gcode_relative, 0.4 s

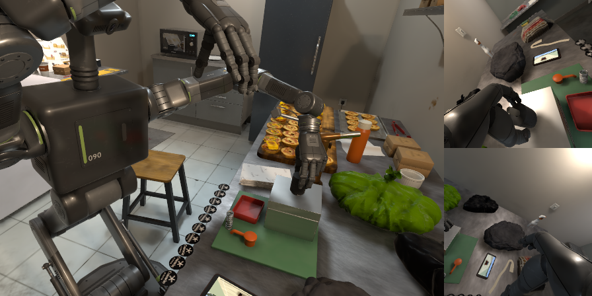R 435 46 501, 0 0 -100, 100 0 0, 96, tips 15 -12 123, 21 106 124, 4 106 125, -13 107 122, -28 104 102. L 512 361 174, -1 0 -100, -63 77 0, 54, tips 15 -12 124, 23 -81 125, 7 -82 125, -10 -40 66, -21 -39 59. Base. Camera 716 -326 606, -53 71 -46, 78 62 7

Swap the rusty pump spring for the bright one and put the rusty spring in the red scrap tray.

T1 G91 G1 X0.7 Y-0.2 Z-0.2
T2 G91 G1 X0.7 Y-0.1 Z0.5 A-0.2 B-0.3 C-19.8 S53.7
